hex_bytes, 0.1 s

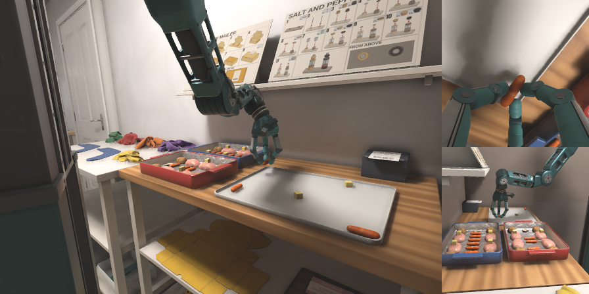R 152 212 799, 4 100 6, -76 -1 65, 18, tips 0 -20 153, 14 8 152, -14 8 152. Base. Camera 270, -1 19 98, 100 5 0

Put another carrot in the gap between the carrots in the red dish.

7C387B7BA79478E8BAF9F800800800800800800800800800800800800
